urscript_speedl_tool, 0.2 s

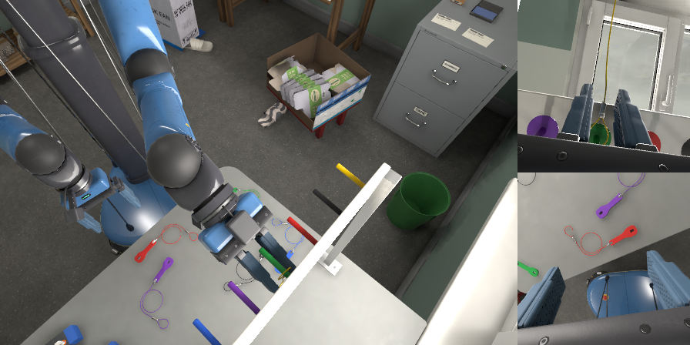R -347 688 276, 25 96 -14, -83 14 -53, 94. L 24 472 92, 65 47 -60, 68 0 74, 26. Camera 910, -1 87 49, 100 1 0

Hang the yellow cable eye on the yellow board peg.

speedl(in_tool([0.000, 0.000, 0.000, 0.00, 0.00, 0.00]), a=5) # right
rq_move(0) # right
speedl(in_tool([-0.001, -0.003, 0.002, 0.00, 0.00, 0.00]), a=5) # left
rq_move(254) # left
